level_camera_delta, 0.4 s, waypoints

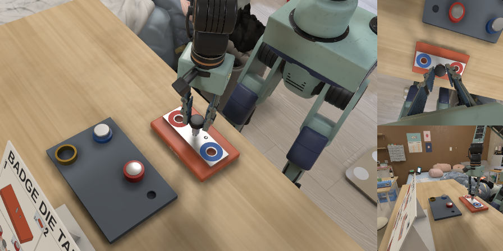R 71 655 539, 0 100 0, -94 -1 35, 34. Camera 751, 6 78 62, 100 -8 0

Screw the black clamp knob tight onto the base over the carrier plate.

R500509500500500500490
